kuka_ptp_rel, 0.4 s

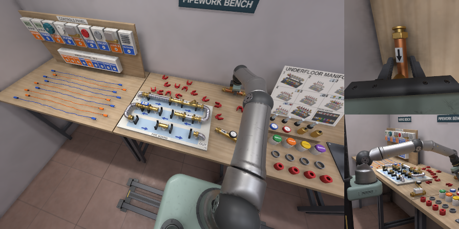R joints 11 74 24 40 -43 55 -71, 825 -93 25, 29 -23 -93, -95 5 -31, 38. Torso joints 525. Base. Camera 3 170 708, 57 16 -81, 27 -96 0

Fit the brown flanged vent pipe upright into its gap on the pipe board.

PTP_REL {A1 -0.01, A2 0.17, A3 -0.04, A4 -0.11, A5 0.00, A6 -0.08, A7 -0.02}
GRIP(0.2)
